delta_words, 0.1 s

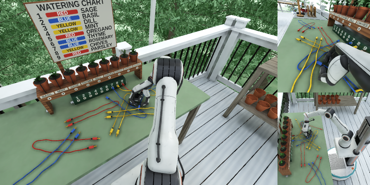R 4 721 609, -3 90 -43, -100 0 7, 11, tips 24 44 154, 25 90 156, 9 62 105, -14 57 94, -30 55 84. Base. Head -33 44. Camera 721, 0 69 72, 100 0 0

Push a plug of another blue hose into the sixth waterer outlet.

R left 1 up 6 near 8 close 5t500504499i500498499m500500495r500500497l501501496 B500500500
